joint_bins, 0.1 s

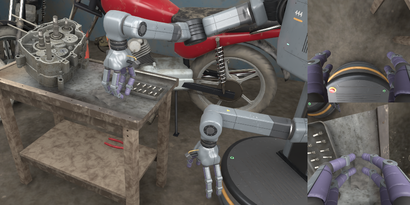R joints 59 31 -49 84 59 -108 3, 734 -221 706, 2 -1 -100, 82 57 1, 16, tips 22 -17 176, 22 18 176, -22 17 176, -22 -17 176. L joints -6 -6 -33 95 -8 -93 123, 452 5 375, 0 0 -100, 0 -100 0, 151, tips 22 88 176, 22 -88 176, -22 -88 176, -22 88 176. Torso joints 386. Camera 943 741 1248, -29 -80 -52, -94 33 2

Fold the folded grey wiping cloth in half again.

127 129 126 132 129 128 117 27 128 128 128 128 128 128 128 128 128 128 128 128 128 128 128 127 128 129 128 255 128 128 128 128 128 128 128 128 128 128 128 128 129
